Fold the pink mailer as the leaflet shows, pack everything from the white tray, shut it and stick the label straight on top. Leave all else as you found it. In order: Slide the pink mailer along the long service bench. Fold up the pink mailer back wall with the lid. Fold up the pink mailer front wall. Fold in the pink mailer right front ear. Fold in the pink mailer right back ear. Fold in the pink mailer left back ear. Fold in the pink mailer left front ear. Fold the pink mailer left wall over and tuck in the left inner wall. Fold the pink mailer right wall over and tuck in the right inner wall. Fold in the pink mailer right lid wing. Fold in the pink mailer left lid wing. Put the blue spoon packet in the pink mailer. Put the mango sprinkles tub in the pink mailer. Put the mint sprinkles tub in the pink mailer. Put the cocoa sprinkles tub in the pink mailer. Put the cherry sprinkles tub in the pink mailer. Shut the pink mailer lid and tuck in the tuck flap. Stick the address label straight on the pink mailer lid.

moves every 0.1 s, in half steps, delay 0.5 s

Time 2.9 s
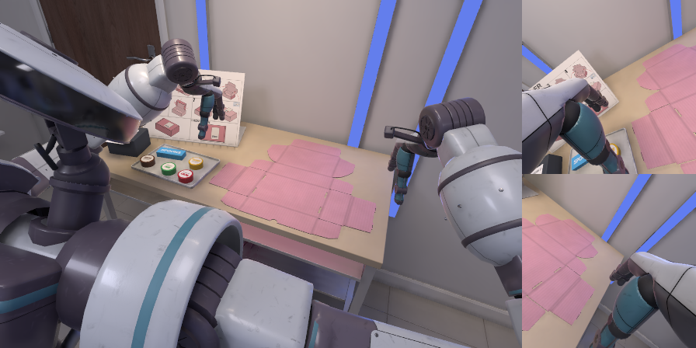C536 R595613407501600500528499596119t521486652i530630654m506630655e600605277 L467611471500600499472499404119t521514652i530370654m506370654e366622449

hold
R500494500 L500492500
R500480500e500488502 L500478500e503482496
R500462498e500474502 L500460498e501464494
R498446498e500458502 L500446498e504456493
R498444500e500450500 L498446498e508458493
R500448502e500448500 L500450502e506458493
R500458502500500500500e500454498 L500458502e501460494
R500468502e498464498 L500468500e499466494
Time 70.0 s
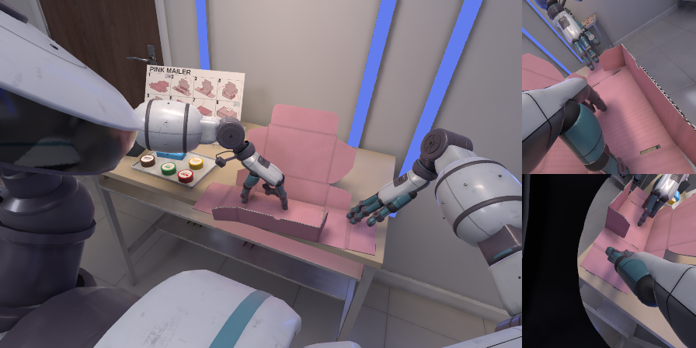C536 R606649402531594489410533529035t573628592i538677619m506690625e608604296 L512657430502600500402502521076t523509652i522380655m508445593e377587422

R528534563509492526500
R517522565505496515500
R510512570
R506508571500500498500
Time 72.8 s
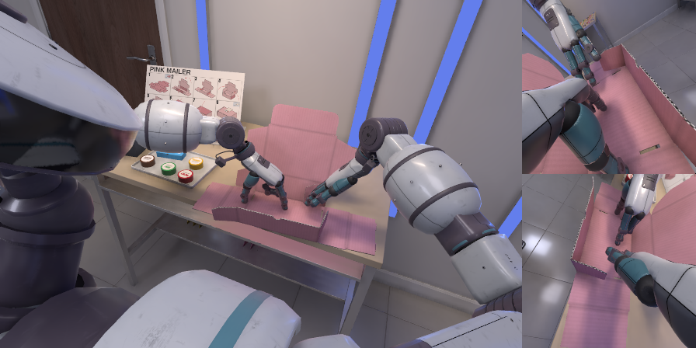C536 R570644408530592476428538558035t573628592i537677620m507690625e604607304 L512657430501600500402501521076t523508652i522379655m508445593e377587422

R545494473500474500500m499499501
R556494477500474502500m499499501e516482473
R563496493500476502500 Li501503501
R563502509500478500500
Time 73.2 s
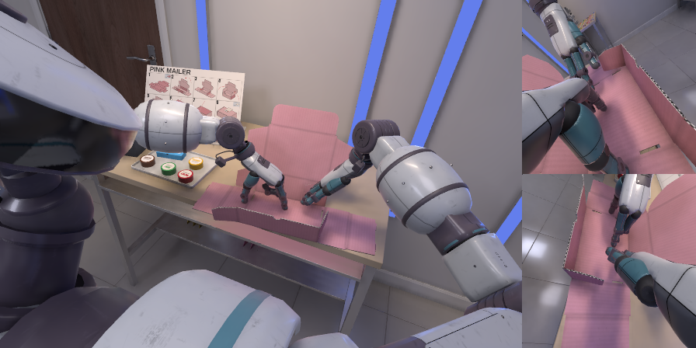C536 R567646410528592475431538562035t573628592i537677620m507691624e603608306 L512657430501600500402501521076t523508652i522379655m508445593e377587422

R560510527498480500500 Li501504501
R555516538498482500500 Li501506502
R546506505500488500500
R535484448500496498500m501500500 Li501504501
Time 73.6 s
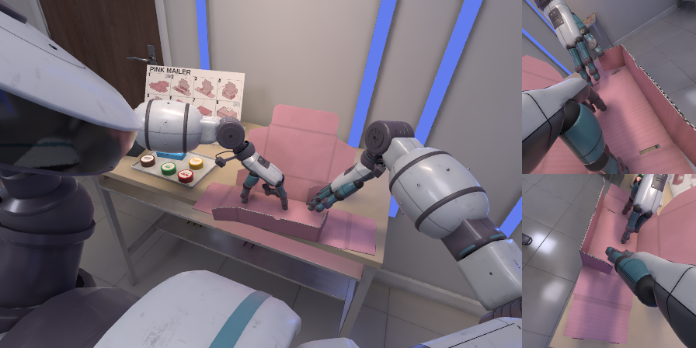C536 R576644404532593480422538550035t573628592i537677620m506690625e606605300 L512657430501600500402501521076t523508652i522379655m508445593e377587422

R525460409504504503500
R510446404506512511500e535474391 Li500502500
R493438415510520520500
R479434426513526527500
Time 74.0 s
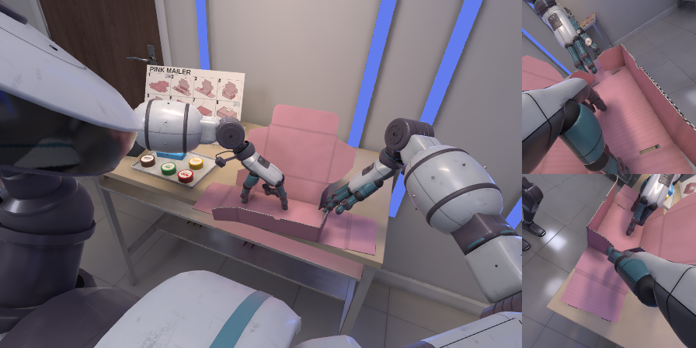C536 R588645409534593485415537537035t573628592i537677620m506690625e605604303 L512657430501600500402501521076t523508652i522379655m508445593e376587422

R480450449509522524500
R490478478503512513500
hold
R501504506
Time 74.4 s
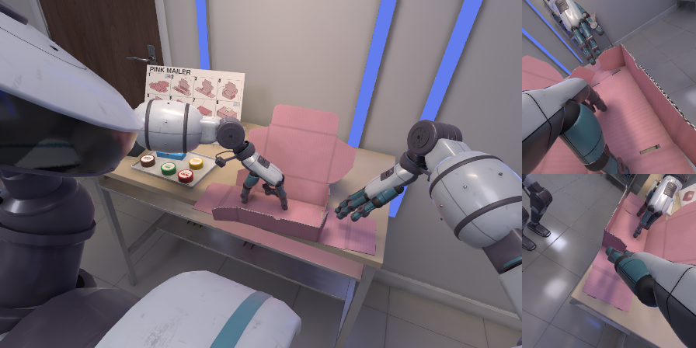C536 R593638393531594487415534540035t573628592i537677620m507690625e611601287 L512657430502600500402501521076t523509652i522380655m508445593e376587422

hold
Li501503501
hold
hold
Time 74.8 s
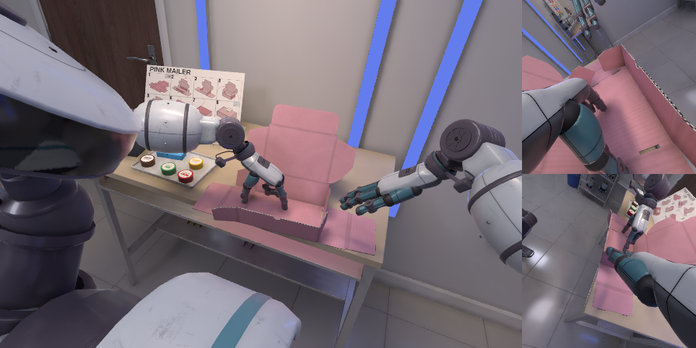C536 R589628382516598491417518553035t573628592i537677620m507690625e614597270 L512657430501600500402501521076t523509652i521379655m508445593e376587422

hold
hold
hold
Li501502500
hold
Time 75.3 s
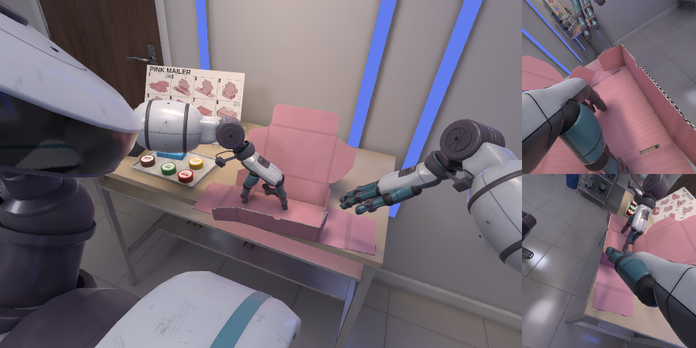C536 R589628382515598490417518553035t573628592i537677620m507690625e614597270 L512657430501600500402501521076t523508652i522379655m508445593e376587422

hold
Li501504502
Rt505497502i500498503m500499502 Li501506502
Rt522477514i498489512m499490510 Li501503501
Rt525443536i495470525m499470521 Li501502500
Rt499410553i494459528m499462522 Li501501500
Rt447393548i495471519m500456517 Li501500500
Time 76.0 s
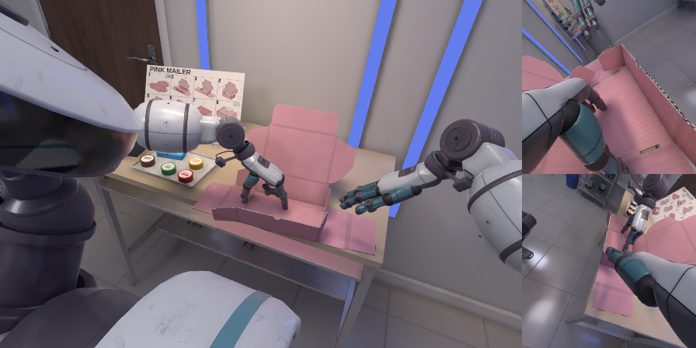C536 R589628382515598490417518553035t573628592i537677620m507690625e614597270 L512657430501600500402501521076t523508652i522379655m508445593e377587422

Rt431414526m500470509
Rt444449505i499491504m500482504
Rt478477496i500495502
Rt489492498m500498500
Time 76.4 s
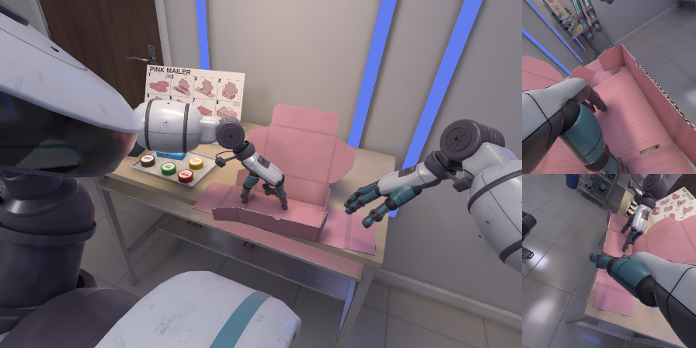C536 R589628382515598490417518553051t597591616i534656639m506669642e614597270 L512657430501600500402501521076t523509652i522379655m508445593e376587422

R499502504t494502500i500499500m500499499 L498520500
R473502521501502504500t495507501i500496501m500495500 L498502500
R440502543503502507500t498511501i500493501m500492500 L496480501e494482501
R419502557505502507500t500512501i500491501m500490500 L473466513501502504500t501501501
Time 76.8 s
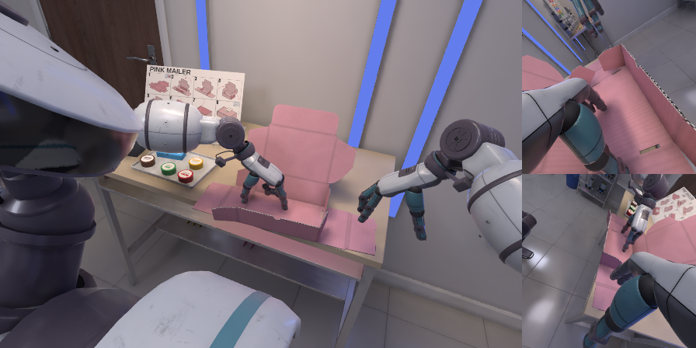C536 R589628382515598490417518553119t529491654i530631653m506631655e614597270 L512657430501600500402501521076t524508652i522379655m508445593e376587422

R415500556507502508500i500490500m500490500e489516555 L442466525502504509500t497504501i499495499
R413498553507502508500i500490500m500490500 L422476529503504513500t497504500i499492498
R415498554507502508500t500501498i500490500m500489500 L420476532503504513500t497504499i499493498
R417502556505502507500t500500498i500490500m500489500 L422478533503506515500e457476489
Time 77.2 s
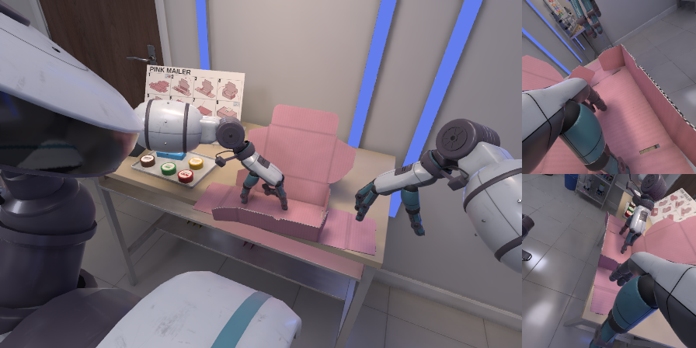C536 R585628385513599491418516554115t521491653i530627654m506627655e614598272 L512656430501600500402501521075t525508652i523379655m508445593e376587422

R417502556505504507500t500504499i500489500m500489500 L422480533503506515500e463470490
R417500556507504508500t500508500i500489500m500489500 L421478535503506515500e467472491
R415500554507502508500t500510500i500496500m500495500 L422478533503506517500e466478489
R417500554507502508500t500511500i500497500m500496500 L421478537503506515500e469480490
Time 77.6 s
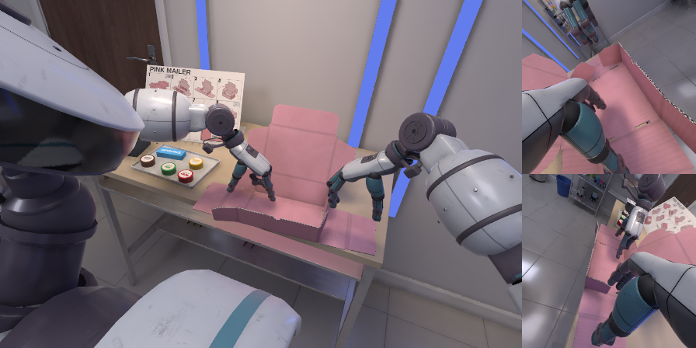C536 R567628397508600495418510556090t522503655i530613655m506614655e611602284 L499650435494600502403494523083t523512652i522373654m508445593e370582421

R419500555507502508500t500503500i500496500 L422482539501506513500e466482487
R444504535505502505500t500499500i500499500m500499500 L425494546500506508500e468494487
R477500514t500501500i500499500 L431498557500506502500e472500488
R500526500t500501500m500499500 L436508562498508498500e474512488
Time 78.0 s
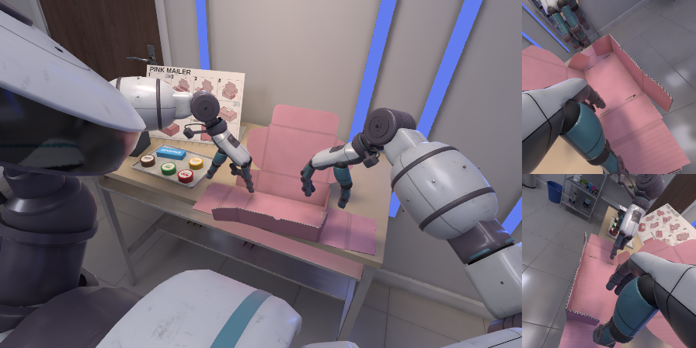C536 R549628410503600498419504558071t522508653i530600655m506600655e607607297 L482645442485599505405484527085t521514652i522371653m508445593e360577418

R504554501t500510499i500494499m500497499 L441508567497508493500e478514489
R503574505t500502500i500500499m499500500 L443516570496508491500e485518493
R503576505t500502500i500502500m500501500 L443518570496508491500e489518494
R501574504 L462512547
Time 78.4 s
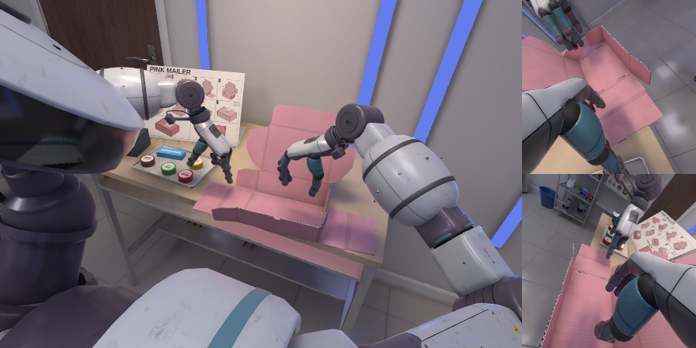C536 R534628419499600501419499559064t522514653i530597655m506598655e601610309 L465643452479597507408478531085t521514652i522371653m508445593e353573415

R502572502 L486502518500502498500
R502560500 L500500500
R502544498
R498534500
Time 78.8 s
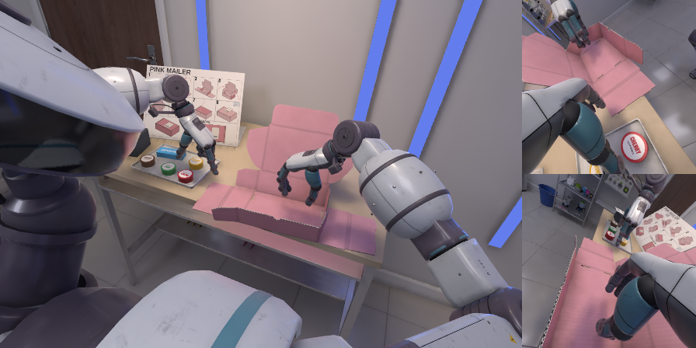C536 R535640420499600501419498559057t522519653i530595654m506597654e600614307 L453645466485599506409484538085t521514652i522371653m508445593e348577413

R498530500
R500532500
hold
R502530500501500504500
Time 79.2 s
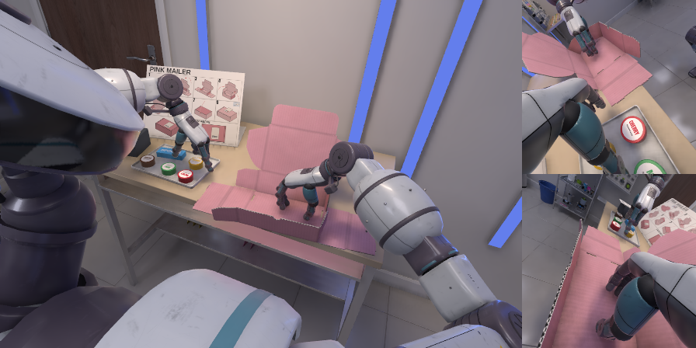C536 R535654420499600501419498559059t522519653i530598655m506598654e599620305 L449646470487599506409486539085t521514652i522371653m508445593e347578413

hold
hold
hold
L503502505
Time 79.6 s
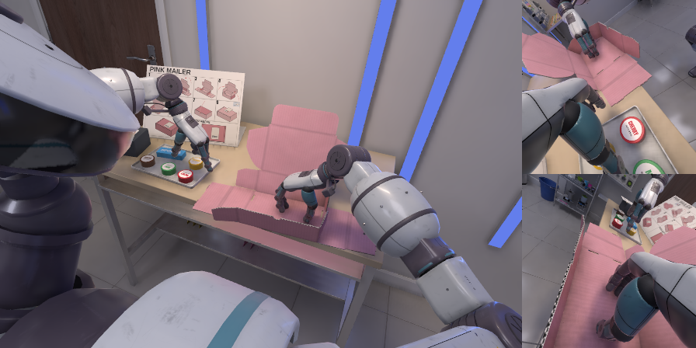C536 R535655420500600501419500559060t521517653i530597655m506598654e598621305 L449645470487599506409486539085t521514652i522371653m508445593e347578413

Rt501502501 L505504505
L505504505
hold
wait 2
Lt513491503i501494498m500500504
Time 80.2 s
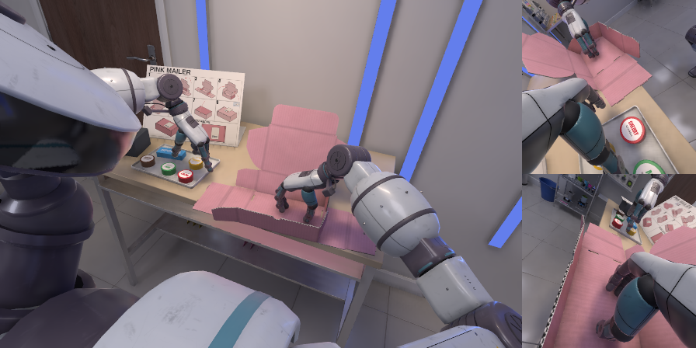C536 R535655420500600501419500559060t521517653i530598655m506598654e598622305 L449645470487599506409486539085t521514652i522371653m508445593e347578413

Lt552461499i504482492m499493530
Rt502502500 Lt573424480i510464479m497446561
Lt555398454i511460471m499382538
Rt502503500 Lt501397442i506471475m504379502
Lt478432458i506488488m497428477
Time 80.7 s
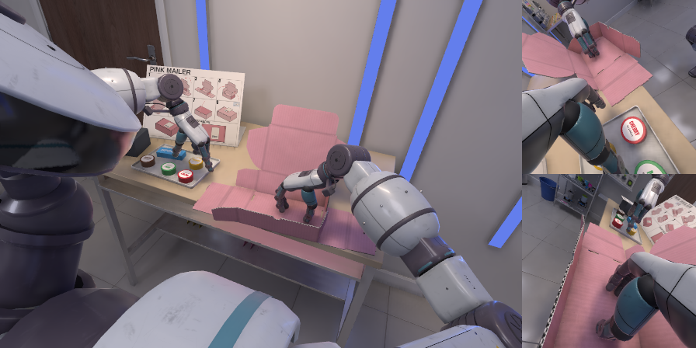C536 R535655420500600500419500559060t521518653i530598655m506598654e598621305 L449646470487599506409486539085t522514652i522371653m508446593e348578413

Lt481470479i504495494m498479485
Rt502503501 Lt488489492i503496495m497490490
L503506507t493495498
L508524530495500493500i501496495
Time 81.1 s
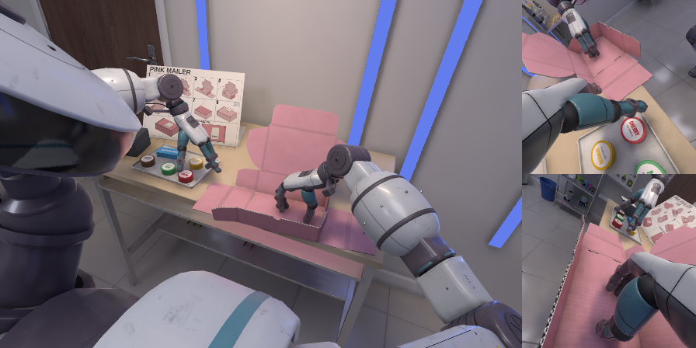C536 R535655420500600500419500559060t521518653i530598655m506598654e598621305 L449646470487599506409486539057t601423623i532332630m508360655e348578413

R502528500 L518548559491500484500t497500501i501496495
Ri500499500 L532566570490500481500
L546566565492500482500e571544523
L568548535497500487500e564530517
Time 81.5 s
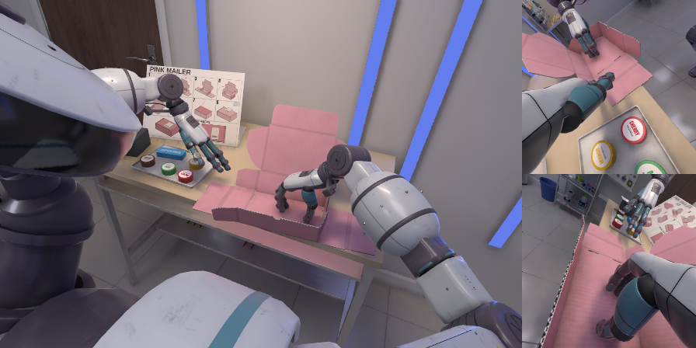C536 R535655420500600500419500559060t521518653i530598655m506598654e598621305 L449646470487599506409486539033t577374591i537327625m506313629e348578413

Rt502503500 L585530501i501496495e556518516
L570516480502500498500t500499500e529508508
L534506474
Ri499499500 L500490461500496498500
